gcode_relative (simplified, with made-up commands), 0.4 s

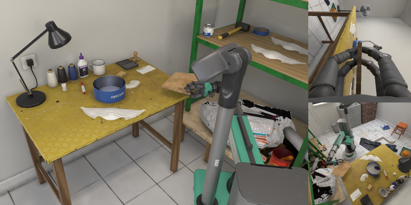R 653 270 74, -34 94 -2, -5 0 100, 2, tips 18 -9 145, 18 10 146, -18 8 146, -18 -10 146. Camera -809 331 972, 82 8 -56, 11 -99 2

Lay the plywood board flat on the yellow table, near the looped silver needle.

G91 G1 X-0.3 Y-0.5 Z-40.4 A0.0 B0.0 C0.0 S0.0
